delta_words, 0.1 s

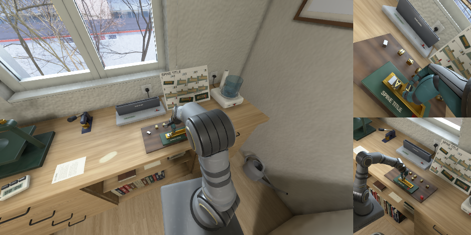R -21 597 460, 7 98 -19, -36 20 91, 10, tips 13 23 104, 13 53 105, 5 38 53. Camera 683, 0 72 69, 100 0 0

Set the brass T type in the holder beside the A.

R right 1 down 3 cw 1 close 10t501510497i502490497m500500500
